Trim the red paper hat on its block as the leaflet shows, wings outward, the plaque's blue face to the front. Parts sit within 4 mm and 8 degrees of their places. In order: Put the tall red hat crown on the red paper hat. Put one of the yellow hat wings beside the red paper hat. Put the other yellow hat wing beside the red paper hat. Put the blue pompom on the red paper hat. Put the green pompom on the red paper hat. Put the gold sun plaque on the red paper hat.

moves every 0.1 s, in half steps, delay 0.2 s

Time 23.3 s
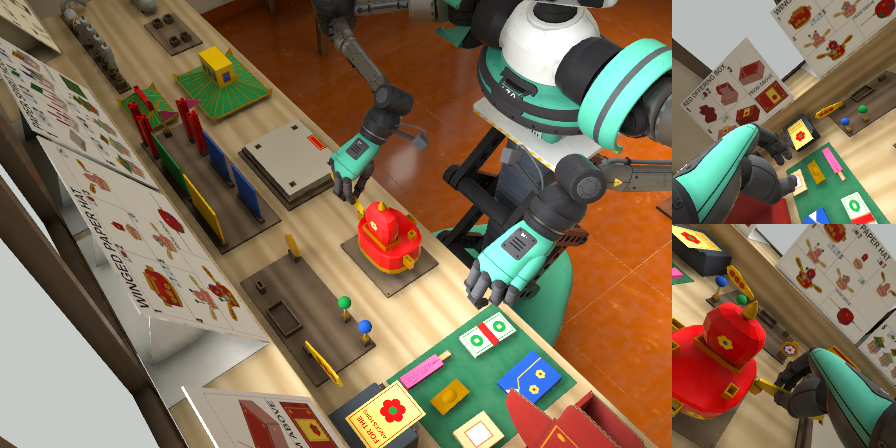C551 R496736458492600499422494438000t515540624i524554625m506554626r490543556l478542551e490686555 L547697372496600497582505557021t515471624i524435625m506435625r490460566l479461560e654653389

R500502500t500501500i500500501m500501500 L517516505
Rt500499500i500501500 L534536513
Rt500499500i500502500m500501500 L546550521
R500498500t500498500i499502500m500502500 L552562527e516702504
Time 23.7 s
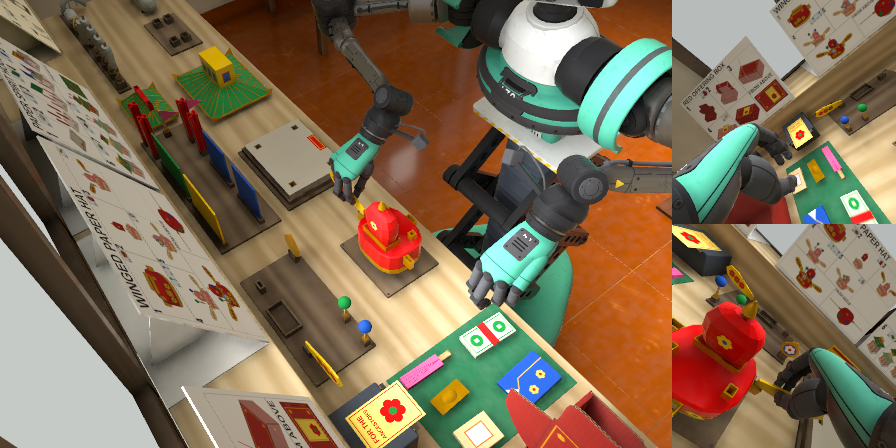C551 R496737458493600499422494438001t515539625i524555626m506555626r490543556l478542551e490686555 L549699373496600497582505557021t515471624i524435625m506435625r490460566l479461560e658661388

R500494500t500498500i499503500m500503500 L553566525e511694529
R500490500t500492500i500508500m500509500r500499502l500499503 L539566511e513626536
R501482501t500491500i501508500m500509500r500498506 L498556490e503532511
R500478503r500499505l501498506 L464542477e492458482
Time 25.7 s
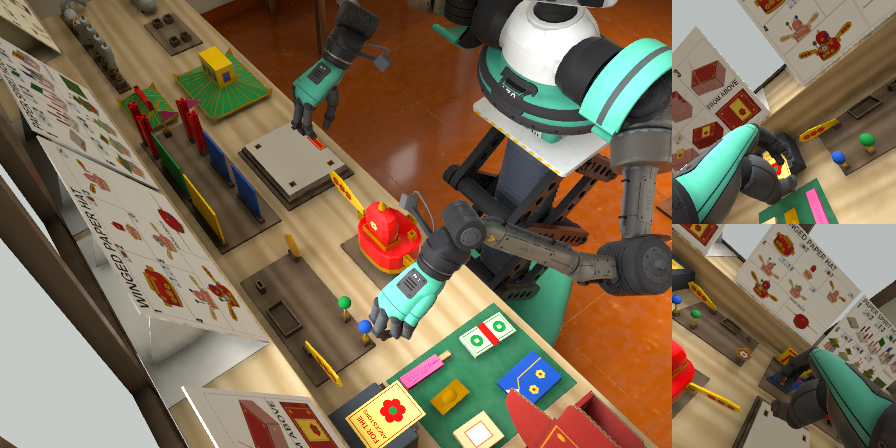C551 R477699477495600498419495441022t515528625i524565625m506565625r490540566l479539560e497673577 L505720373497600497583504556022t515471624i524435625m506435625r490460566l479461560e602707389

R448482556 L395534504
R464512538500502500500 L410552503
R484530518 L441564499
R493526504 L472568498
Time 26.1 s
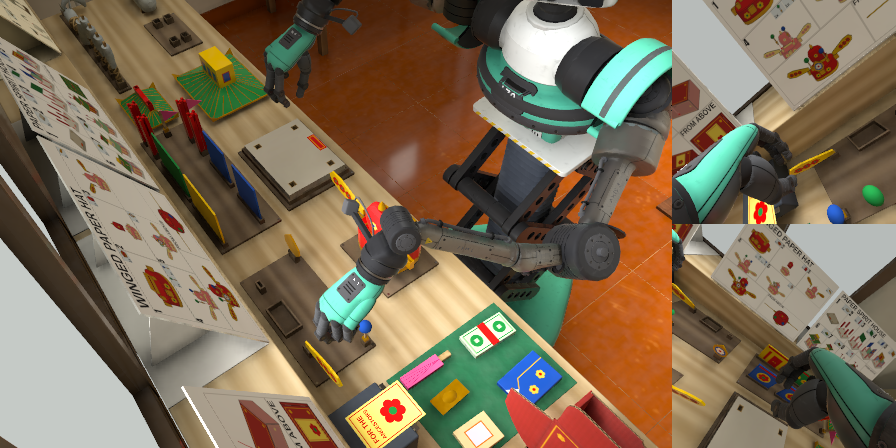C551 R465692489496600497419495442022t515528625i524565625m506565625r490540566l479539560e502673585 L483725374497600497583504556022t515471624i524435625m506435625r490460566l479461560e584703397

R501514499 L494558495
R503506500 L501540496
L501520499
hold
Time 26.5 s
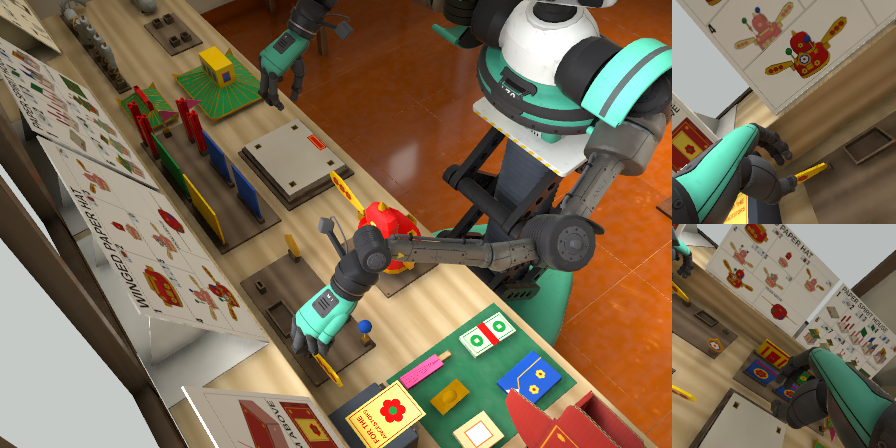C551 R464697490496600497418495443022t515528625i524565625m506565625r490540566l479539560e503673586 L477737374496600497582505556022t515471624i524435625m506435625r490460566l479461560e582706400

hold
hold
hold
hold
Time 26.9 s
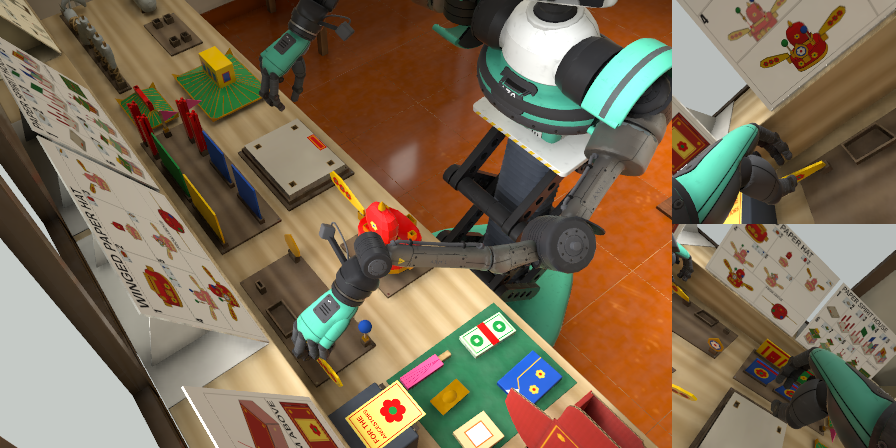C551 R464697490496600497418495443022t515528625i524565625m506565625r490540566l479539560e503673587 L477739374496600496582506557022t515471624i524435625m506435625r490460566l479461560e582707400

L499508504
L495518509
L496540507503502500500
L497552503
L500550500
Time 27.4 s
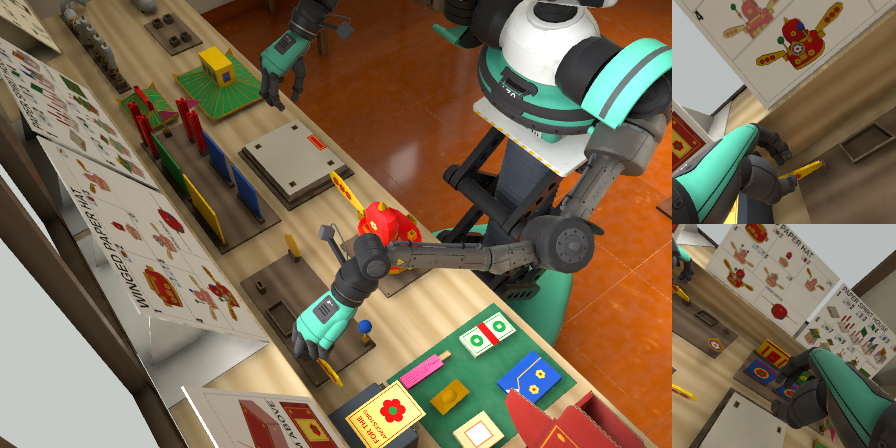C551 R464697491496600497418495443022t515528625i524565625m506565625r490540566l479539560e503673586 L476744375496600498583505556022t515471624i524435625m506435625r490460566l479461560e582708401

L499532501e501504501
L500516500
L501504499
hold
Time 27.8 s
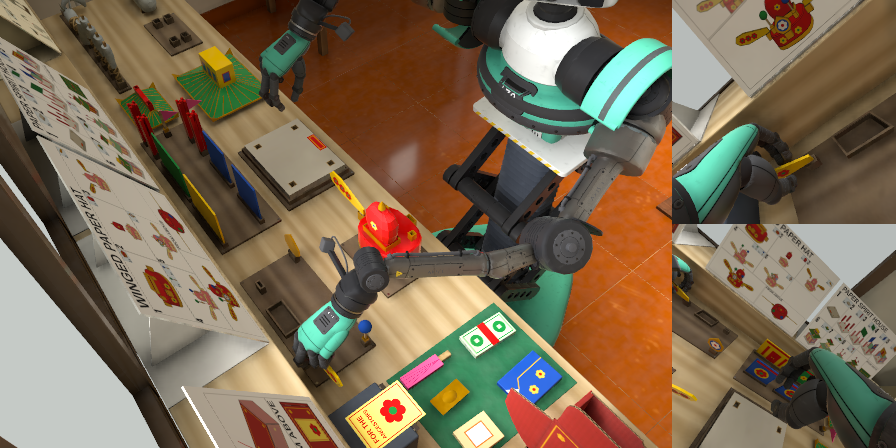C551 R464697490496600497418495443022t515528625i524565625m506565625r490540566l479539560e503673586 L476750375496600498583505556022t515471624i524435625m506435625r490460566l479461560e583710402

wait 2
Lt500495500i500505500m500505500
hold
Lt500495500i500505500m500505500
Lt500495500i500505500m500505500
